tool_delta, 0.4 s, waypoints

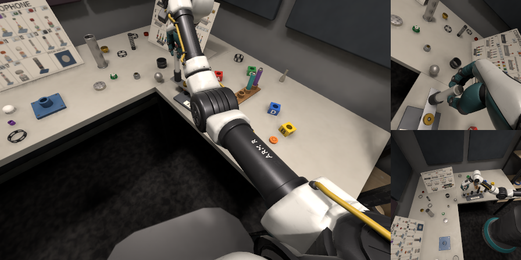R -63 349 621, -2 100 -1, -59 0 81, 14, tips 15 31 124, 24 60 125, 7 61 126, -10 43 56, -22 42 51. Base. Head -18 48. Camera 542, 3 81 58, 100 -3 0

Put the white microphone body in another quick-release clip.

R499500518500500500486t501517494i498491497m499491496r500500500l500500500 B500500500
